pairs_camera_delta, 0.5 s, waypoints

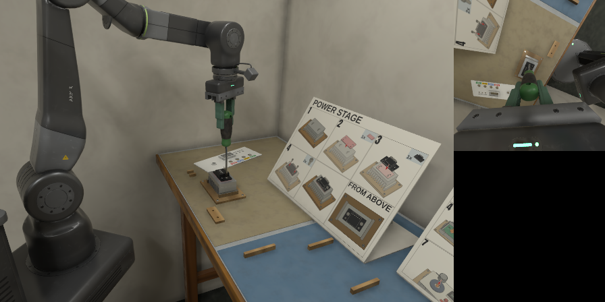R -5 -79 911, -1 91 40, -61 32 -73, 31. Camera 518, 1 -92 -40

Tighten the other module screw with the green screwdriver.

position x=+4 y=+1 z=+3 rotation rx=-0.5 ry=+45.0 rz=+19.8 grip=-9
